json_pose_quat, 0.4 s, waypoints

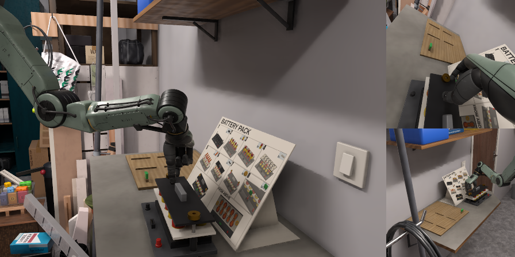R 339 -510 116, 0 0 -100, 93 36 0, 25, tips 20 26 149, 19 88 151, 8 53 90, -13 49 80. Base. Camera -422 -1006 453, 85 49 -20, 50 -87 2
{"arm": {"position": [0.339, -0.510, 0.116], "rotation": [0.001, -0.568, -0.823, -0.001], "gripper": 0.025, "thumb": [0.020, 0.026, 0.149], "index": [0.019, 0.088, 0.151], "middle": [0.008, 0.053, 0.090], "ring": [-0.013, 0.049, 0.080]}, "base": [0.000, 0.000, 0.000]}

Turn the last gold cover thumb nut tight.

{"arm": {"position": [0.309, -0.511, 0.117], "gripper": 0.022, "thumb": [0.019, 0.027, 0.149], "index": [0.020, 0.081, 0.149], "middle": [0.008, 0.052, 0.089]}}
